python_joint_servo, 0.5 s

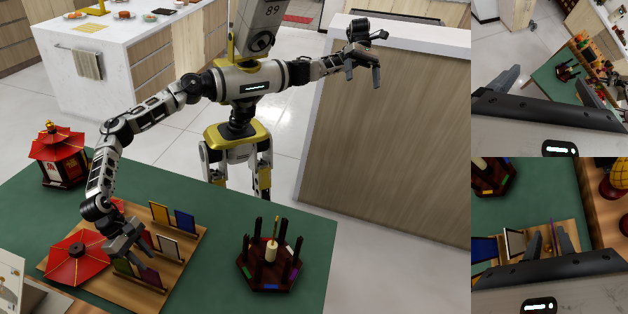R joints 50 70 -51 61 -69 69 -69, 499 -496 160, 39 42 -82, 74 -68 0, 32. L joints 108 105 -52 134 -64 79 39, 304 311 496, 74 -32 -59, -15 -94 32, 110. Torso joints 455. Base. Camera 1049 -472 953, -71 31 -63, 37 93 3
right.servo_j([0.865, 1.230, -0.890, 1.062, -1.200, 1.200, -1.199])
right.gripper.move(0.032)
left.servo_j([1.890, 1.827, -0.903, 2.343, -1.120, 1.375, 0.685])
left.gripper.move(0.110)
torso.move(0.455)
base.move(0.000, 0.000, 0.000)

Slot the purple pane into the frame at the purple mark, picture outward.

right.servo_j([0.856, 1.180, -0.959, 1.003, -1.167, 1.126, -1.246])
